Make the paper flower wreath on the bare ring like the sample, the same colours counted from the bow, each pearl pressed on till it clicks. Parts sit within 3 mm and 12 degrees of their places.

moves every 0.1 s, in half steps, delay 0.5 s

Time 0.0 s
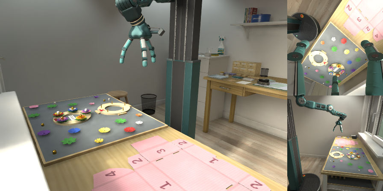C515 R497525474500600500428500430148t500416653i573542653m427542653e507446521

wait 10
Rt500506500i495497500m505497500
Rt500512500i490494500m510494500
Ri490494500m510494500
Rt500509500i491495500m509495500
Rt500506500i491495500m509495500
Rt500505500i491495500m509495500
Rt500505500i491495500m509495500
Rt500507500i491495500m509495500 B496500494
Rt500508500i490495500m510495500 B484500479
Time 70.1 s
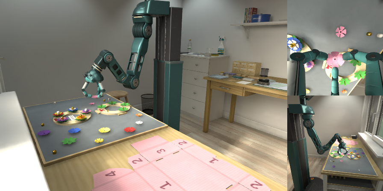C515 R434584536499600499592502538042t500471637i525515636m475514636e479571581

R580508506501494498500
R547506504501496498500
R520502502
hold
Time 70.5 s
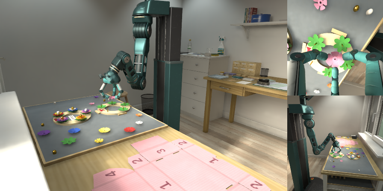C515 R458586538499600499589501545042t500471637i525515636m475514636e491575589

R499500497
hold
R500508500
R502520501
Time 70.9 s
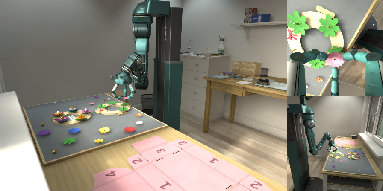C515 R472587540499600499588501548042t500471637i525515636m475514636e496576595

R502524501
R500520500
R500520500
R500524500
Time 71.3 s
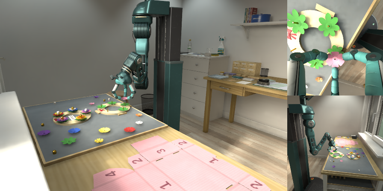C515 R472587539500600499588501548042t500471637i525515636m475514636e496576595

R500520500
hold
hold
hold
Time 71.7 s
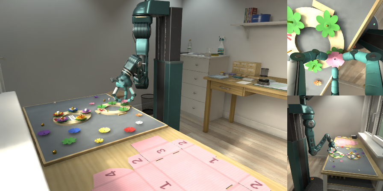C515 R472592539500600499588500548042t500471637i525515636m475514636e497576598

hold
Rt500501500i499500500m502500500
Rm501500500
Rt500499500i501500500m499500500
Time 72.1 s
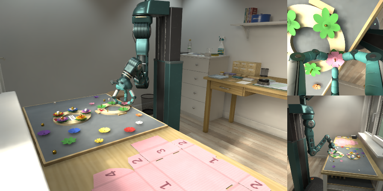C515 R472595539500600499588500548042t500471637i525515636m475514636e497576601

Rt500498500i501501500m498501500
Rt500497500i502501500m498501500
Rt500496502i504502503m496502502
Rt500494507i508505510m492505510
Rt500492509
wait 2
Rt500497503
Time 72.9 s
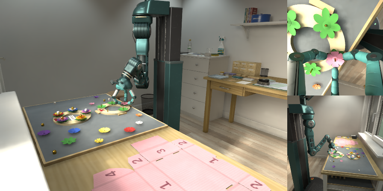C515 R472595539500600499588500548045t500468637i527515636m473515637e497576601

Rt500500501
Rt500501499
hold
R500496500t500500499
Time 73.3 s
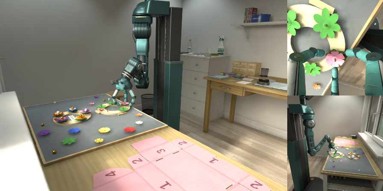C515 R472595539500600499588500548063t500460646i534520646m466520646e497576601

R497480501
R489466507500504500500
R469468526500510500500
R448478545500516500500
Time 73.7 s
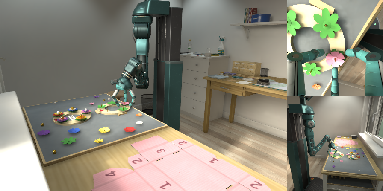C515 R472595539500600499588500548063t500460647i535520646m465520646e497576601

R433490561500522500500
R422496568500524500500
R419500571502524501500
R420500569502526501500
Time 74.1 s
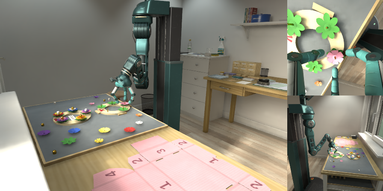C515 R471590540500600499589501546063t500460646i535520646m465520646e497576599

R420500569502526501500
R420502569502526501500
R420502569502526501500
R420502569501526503500
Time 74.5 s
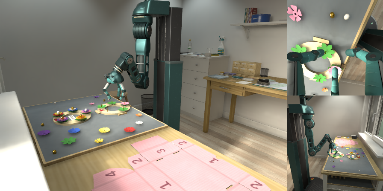C515 R456588553501600498595500532063t500460646i535520646m465520646e496576601

R420500569501524503500
R425500565502524501500
R438500552502520501500
R457500537501514503500
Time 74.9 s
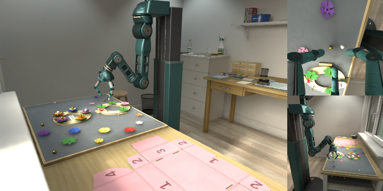C515 R440589568501600499599499514063t500460646i535520646m465520646e495576601

R479500519
R494500505
hold
hold
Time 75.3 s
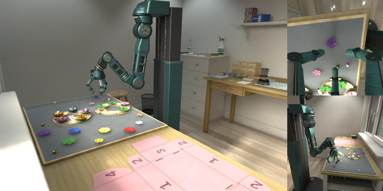C515 R424589582501600499600499496063t500460646i535520646m465520646e488575599

hold
R500502500t500501500i499500499m501500499
R499516502t500505494i495497493m504497493
R501534504t500505493
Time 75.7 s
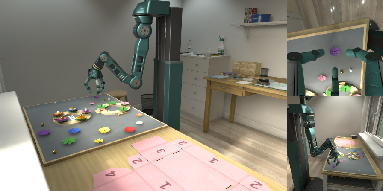C515 R420589585500600500600500492063t500460646i535520646m465520646e484575599

R501544503t500504494i496498493m504498493
R501544503i496498495m504498495
R500530500500500500500t500501499i496498497m504498497
R500516500t500501498i496498498m504498498
R498506499t500502497i496498499m504498499
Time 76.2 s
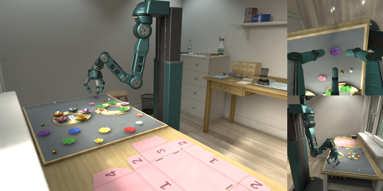C515 R420590585500600500600500492060t500461645i533519645m467519645e485575599

Rt500503498i495497500m505497500
Rt500504499
Rt500504500i496498500m504498500
Rt500503500i496497500m505497500
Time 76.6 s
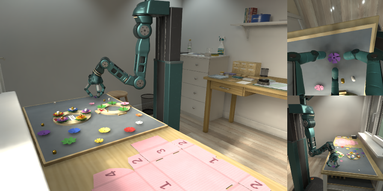C515 R420598586500600500600500492049t500466639i527516637m472516637e491576601

Rt500504500i496497500
Rt500505500i496498500m504497500
Rt500505500i496497500m505497500
R500498500t500505500i496497500
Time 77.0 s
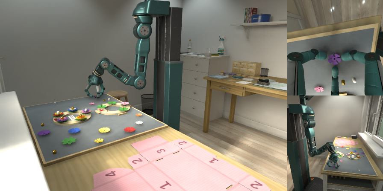C515 R420599586500600500600500492039t500469637i522513637m477513637e491576601

R502496501t500500499i499499499m501499499
R503486497500498500500t500500499
R509474490500496500500
R527464475500492500500
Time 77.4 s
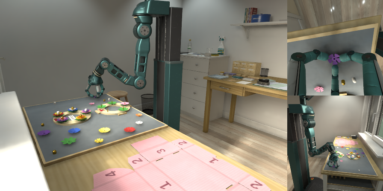C515 R420599586500600500600500492029t500473637i518510637m482511637e491576601

R546460460500486500500
R565470445500480500500
R577486434501476498500
R583496429499474497500
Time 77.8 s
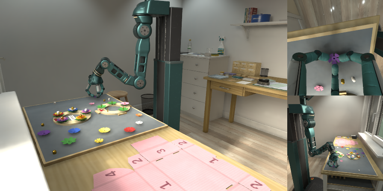C515 R420598586500600500600500493026t500475637i517510637m484510637e491576601

R581498429498474499500
R583498429498476499500
R581498429499476497500
R581498429501474498500
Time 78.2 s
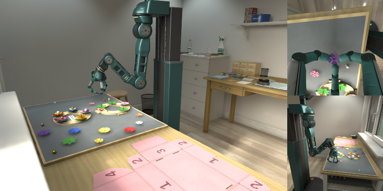C515 R429591578499600500600501502026t500475636i517510636m483510636e492576600

R581498427501474498500
R581496429499476497500
R578492432499476497500
R563492444499480497500
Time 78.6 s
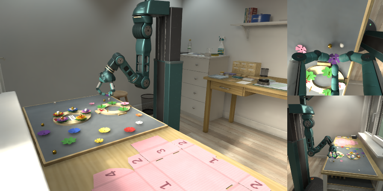C515 R446590563499600500598501520026t500475636i517510636m483510636e497576603

R546492460499486497500
R524496478
hold
R500500500
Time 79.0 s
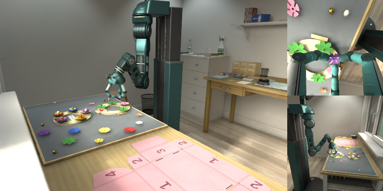C515 R463589548500600500593500538026t500475636i517510636m483510636e496576600

hold
R500502500
R500512500
R501524503
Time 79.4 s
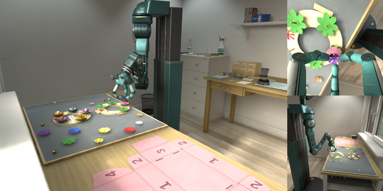C515 R473588540500600500588500547026t500475636i517510636m483510636e496576595

R501526503
R500520500499500502500
R500516500
R500514500
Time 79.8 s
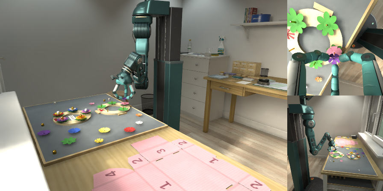C515 R473588539501600500588500547026t500475636i517510636m483510636e496576595

hold
R500502500
hold
hold
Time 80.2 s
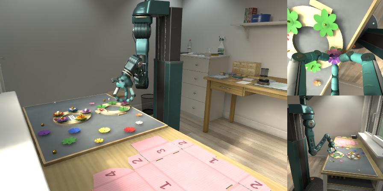C515 R473592540500600500588500547026t500475636i517510636m483510636e497576599

hold
Ri499500500
Rt500499500i501501500m499501500
Rt500498500i502501500m498501500
Rt500497500i503502500m497502500
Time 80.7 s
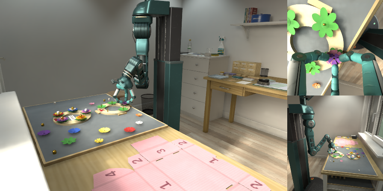C515 R473594540500600500588500547026t500475636i517510636m483510636e497576600

Rt500494500i507504500m493504500
Ri508505500m492505500
Rt500497500
hold
hold
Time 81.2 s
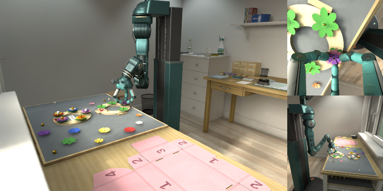C515 R473594540500600500588500547029t500474636i518511636m482510636e497576600

R492494500
R480482502500502500500t500501500
R455480505500506500500
R426488508500512500500
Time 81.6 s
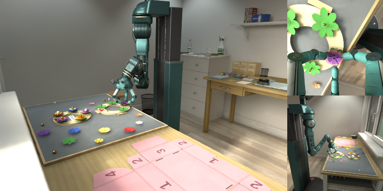C515 R473594540500600500588500547044t500469636i526515636m475515636e497576600

R405496510500514500500
R393498513500516500500
R391500512499516502500
R391500512499516502500
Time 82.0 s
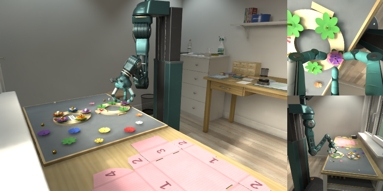C515 R470592540500600500589500546045t500469636i527515636m474515636e497576599

R391500512501516503500
R391500512501516503500
R391500512499516502500
R390500512499516502500
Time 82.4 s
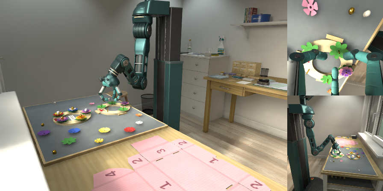C515 R450591542501600499593499537044t500469636i527515636m474515636e493575594

R391498512500516500500
R393498513500516500500
R391500512499516502500
R392500510501516503500
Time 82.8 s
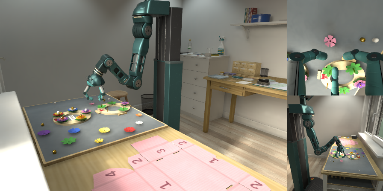C515 R428591545500600500597500526044t500469636i527515636m474515636e483573588

R392498510501514503500
R392498510499516502500
R392498510499516502500
R394496511499516502500
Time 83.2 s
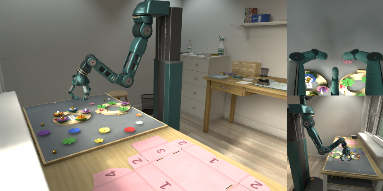C515 R405591548501600500599499514044t500469636i527515636m474515636e469569583

R407496511499514502500
R427496506499510502500
R455498503499506502500
R481498500
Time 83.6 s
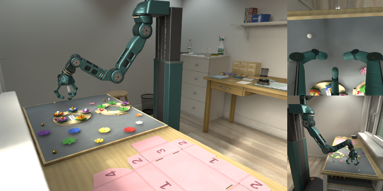C515 R382591550501600500600499503044t500469636i527515636m474515636e454561580

hold
hold
hold
hold
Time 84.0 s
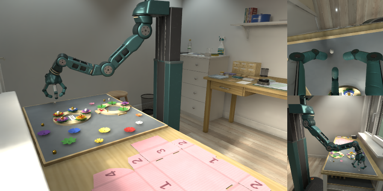C515 R364590552501600500600499494044t500469636i527515636m474515636e441549578

R498516499t500504500i498499500m502499500
R496534499t500509500i493496500m507496500
R497540501t500505500i494497500m505497500
R497536501t500500499i499499499m501499499
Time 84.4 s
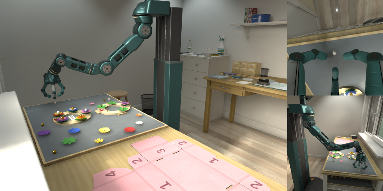C515 R363590552501600500600499494044t500469636i527515636m474515636e439547577

R500528500t500499500i499499500m501499500
R500518500t500502500i496498500m504498500
R500508500i496498501m504498501
R500504500t500504500i496498500m504498500
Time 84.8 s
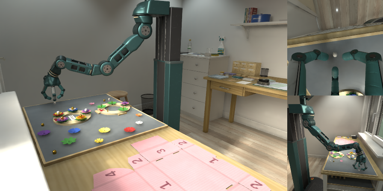C515 R363594552501600500600499494036t500475637i524514637m477513636e439548578

Rt500504500i497498500m503498500
Rt500504500
Rt500499499i498499499m502499499
Rt500501500i499499500m501500500
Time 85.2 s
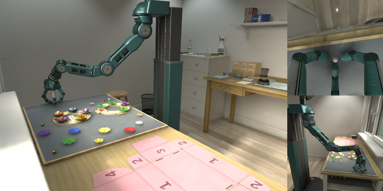C515 R362599552501600500600499494031t500476636i520512636m480512636e440548578

Rt500500499i498499499m502499499
Rt500502501i499499501m501499501
Rt500505500i496498500m504498500
hold
R500500500502502501500t500505500i496497500m504498500
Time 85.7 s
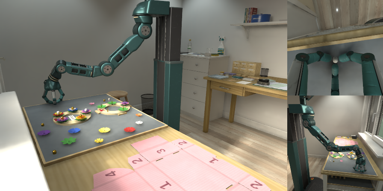C515 R362600552500600499600500494022t500480636i517510636m484509636e440548578

Rt500504500i496498500m504498500
Rt500504500i496498500m504498500
Rt500502500i498499500m504498500
Rt500500499i498499498m502499498
R500498500t500502498i495497496m504497496
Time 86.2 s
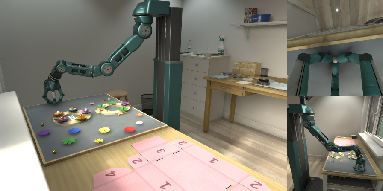C515 R362600552500600500600500494014t500484636i513508636m487507636e440548578

R502496501t500504496i493496494m506496494
R506484500500498500500
R517474499
R542464494500494500500
R570462490500490500500
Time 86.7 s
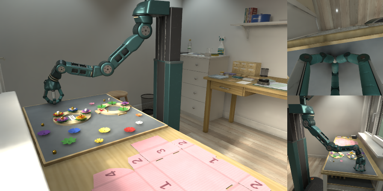C515 R362600552500600500600500493009t500487637i511506637m490506637e440548578

R594472487500486500500
R609488488500484500500
R613498487501482498500
R613500487501482498500
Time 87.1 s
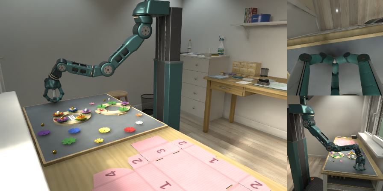C515 R364597552500600500600500494008t500487635i510506636m490506636e441549578

R613498487501484498500
R613498487499484497500
R614498485501484498500
R615500486501482498500
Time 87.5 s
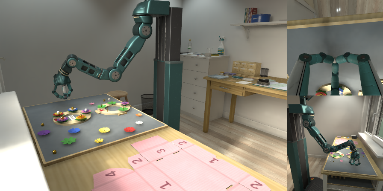C515 R381591550499600500600501503008t500487635i510506636m490506636e453560579

R613500487501482498500
R613500487501484498500
R614498485501484498500
R614498485501484498500
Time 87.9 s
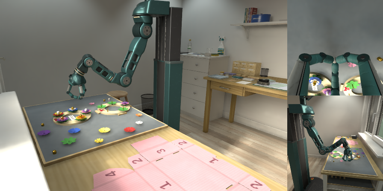C515 R405590547499600500599501515008t500487635i510506636m490506636e468568582

R611498487501482498500
R611496487499482497500
R611494487499484497500
R609492488501486498500
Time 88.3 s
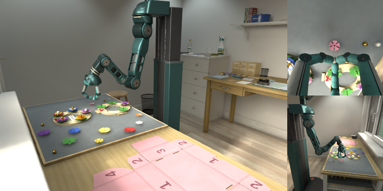C515 R429590545499600500596501527008t500487635i510506636m490506636e482573587

R590492488501488498500
R564494491501490498500
R533498494
R511500497
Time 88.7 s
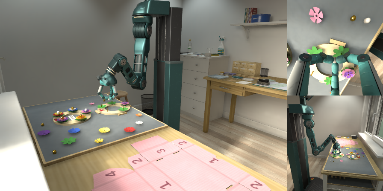C515 R452589542499600500592501539008t500487635i510506636m490506636e492575593

hold
hold
R502516501
R503530503
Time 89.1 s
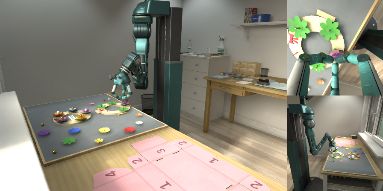C515 R471588540499600500589501547008t500487635i510506636m490506636e496576595

R503532503
R502522501
hold
R500504500
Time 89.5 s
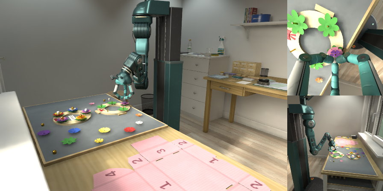C515 R472588539500600500588500547008t500487635i510506636m490506636e496576595

hold
Rt500503498i495496496m505496495
R500502500t500505498i493495495m507495494
R500508500t500509495i488492490m512492490
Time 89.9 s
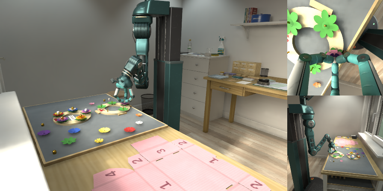C515 R473593540500600500588500547008t500487635i510506636m490506636e497576599

R500512500t500511493i486491487m515491487
R500518500i485490487m515491487
R500524500i485490488m515490488
R500526500t500511493
